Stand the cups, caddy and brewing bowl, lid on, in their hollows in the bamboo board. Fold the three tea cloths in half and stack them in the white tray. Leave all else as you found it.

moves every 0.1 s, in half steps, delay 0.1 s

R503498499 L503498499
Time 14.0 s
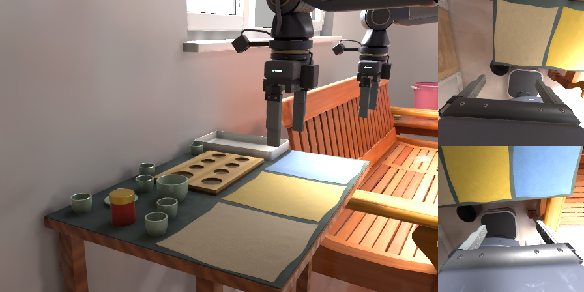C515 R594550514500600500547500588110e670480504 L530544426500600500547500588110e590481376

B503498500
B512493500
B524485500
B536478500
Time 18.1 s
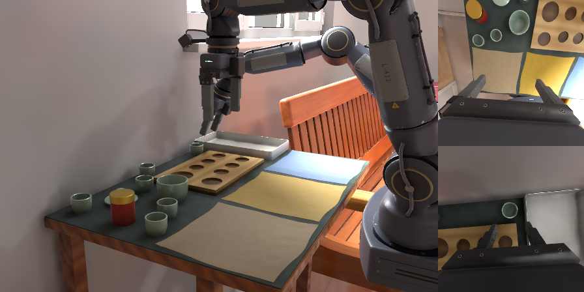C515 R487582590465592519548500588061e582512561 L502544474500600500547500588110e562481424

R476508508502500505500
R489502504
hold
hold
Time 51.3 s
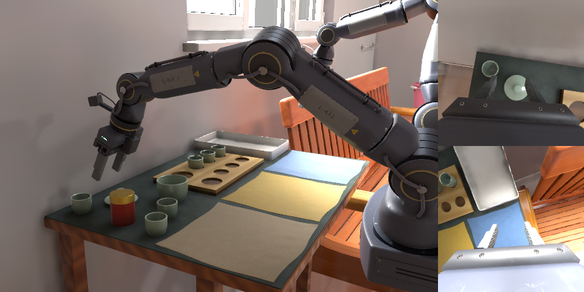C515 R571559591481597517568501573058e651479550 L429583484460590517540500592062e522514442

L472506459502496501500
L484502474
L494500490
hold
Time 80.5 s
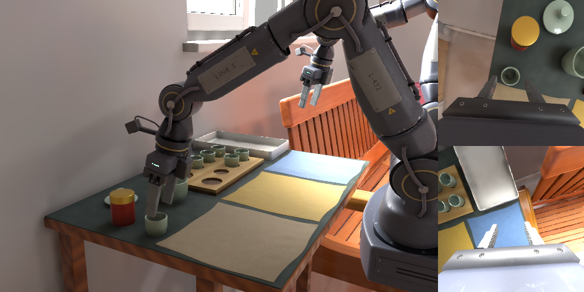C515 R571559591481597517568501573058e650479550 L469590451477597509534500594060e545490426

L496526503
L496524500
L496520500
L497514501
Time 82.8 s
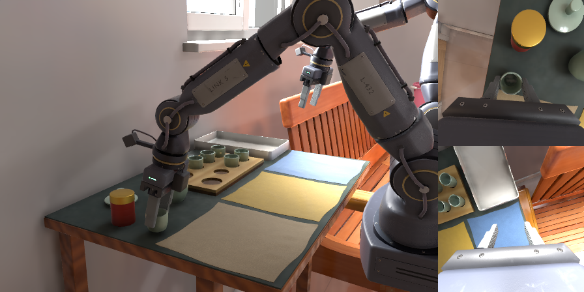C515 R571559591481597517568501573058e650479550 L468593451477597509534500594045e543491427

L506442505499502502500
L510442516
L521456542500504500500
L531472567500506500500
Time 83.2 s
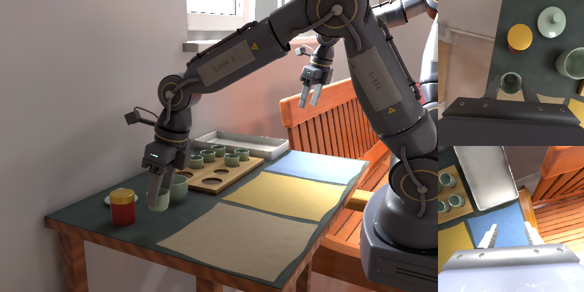C515 R571559591481597517568501573058e650479550 L470582456477597509536500593045e548488426

L537486582500508500500
L537490586500508500500
L539492587500506500500
L537492586500506500500
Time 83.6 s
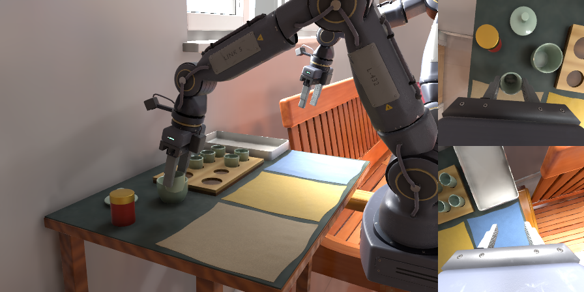C515 R571559591481597517568501573058e650479550 L477579473477597509540501591045e550486432

L539492587503508499500
L537494586503508499500
L538496589500508500500
L536498588500506500500
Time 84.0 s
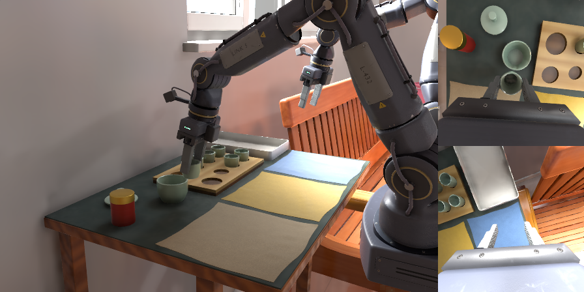C515 R571559591481597517568501573058e650479550 L484579489478597511545500589045e551486437

L533500589500506500500
L530502587500508500500
L532504588502508501500
L532506588502508501500
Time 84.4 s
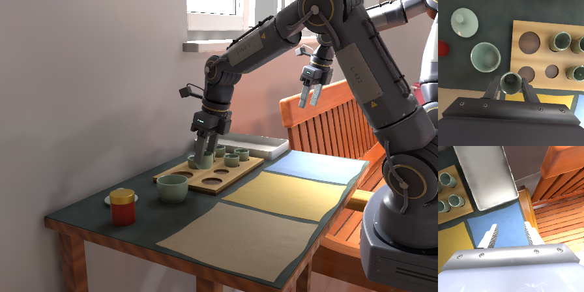C515 R571559592481597517568501573058e650479550 L492579511479597512550500587045e550488450

L531508590502508501500
L529508589500508500500
L529510584500506500500
L528516577500506500500
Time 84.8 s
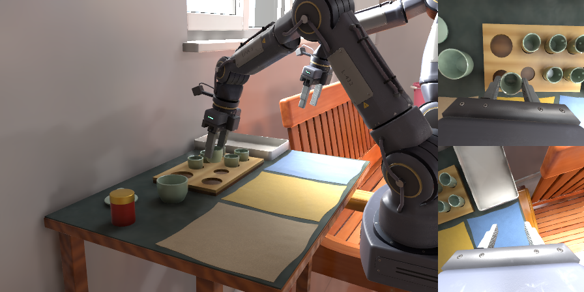C515 R571559592481597517568501573058e650479550 L498581529480597513554500584045e549492462

L521528556502506501500
L512536533
L505534512
L502526501
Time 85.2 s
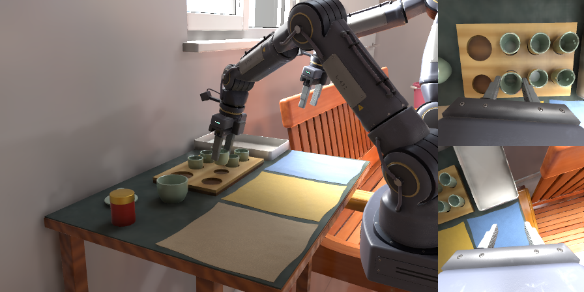C515 R571559592481597517568501573058e651479550 L501588538480597514557500582045e549496470

L501512498
hold
L501498498
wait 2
L499502497
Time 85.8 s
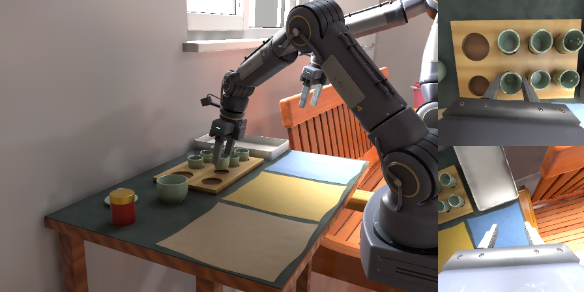C515 R571559592481597517568501573058e651479550 L501590538480597514557500582045e548497470

L499506497498500499500
L499508497
L499506497
L502508496
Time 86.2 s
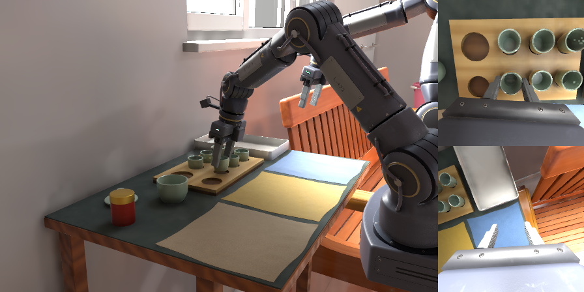C515 R571559592481597517568501573058e651479550 L500592538480597513557500582045e548498471

L502508496
L501508498
L501506498
L501506498
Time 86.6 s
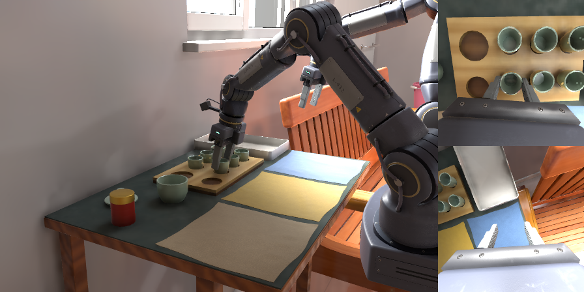C515 R571559592481597517568501573058e651479550 L500594538480597513557500582045e547498471

L501506498
L501508498
L501498498
hold
hold
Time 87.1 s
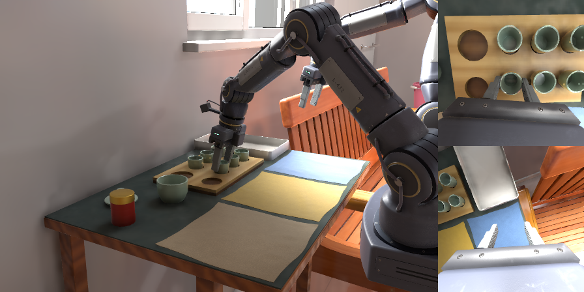C515 R571559592481597517568501573058e650479550 L500594538480597513557500582045e547498472

hold
hold
hold
L501498498500500500510
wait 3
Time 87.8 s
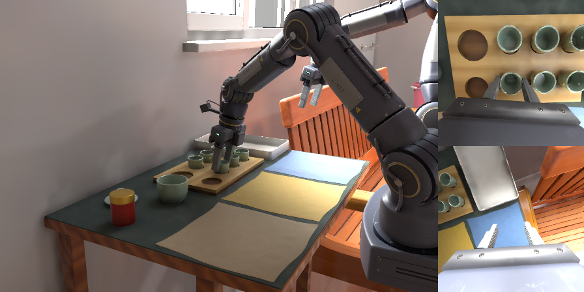C515 R571559592481597517568501573058e651479550 L500594538480597513557500582055e547499472

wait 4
L499498497
hold
hold
L502498496
L503490495
L504480496
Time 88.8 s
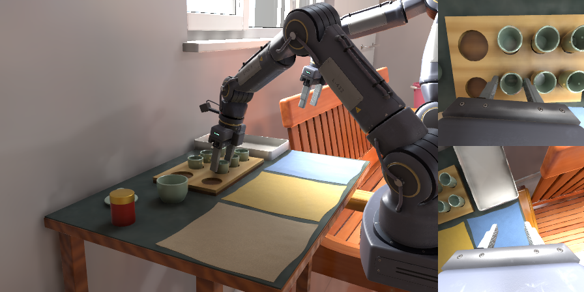C515 R571559592481597517568501573058e651479550 L500594538480597513557500582055e547498471

L507464495
L509450491
L501442480500498500500
L491444464500496500504
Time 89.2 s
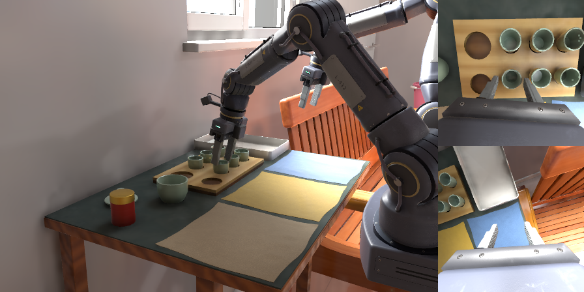C515 R571559592481597517568501573058e650479550 L502586536480597513557500582055e550494467

L469460442502494501500
L452476422502494501508
L443484413502494501500
L443484413502492501511
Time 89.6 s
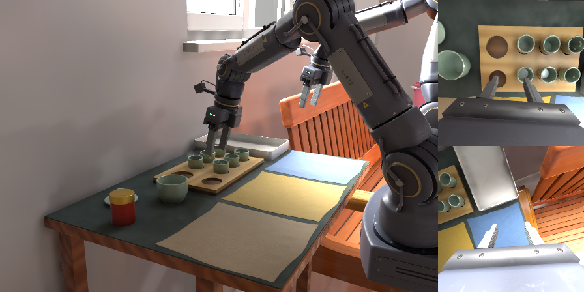C515 R571559592481597517568501573058e650479550 L494579523479597513553500585059e549490457

L441484412499492502500
L443486413499492502500
L441488412501492503500
L441490412501492503504
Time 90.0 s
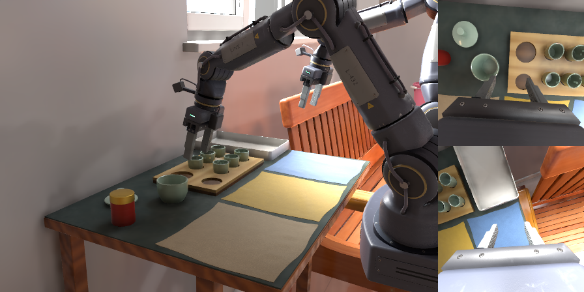C515 R571559592481597517568501573058e650479550 L482576505477597512548500588066e547489447

L440494411501492503500
L439500413502492501500
L436504414502490501500
L439508417501490503500
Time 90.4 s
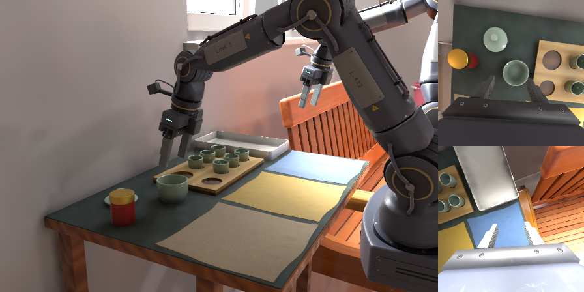C515 R571559591481597517568501573058e650479550 L469575487476596512543499590070e543491439

L439508417501492503500
L441508421501492503500
L450508430499492502500
L459506443499494502500
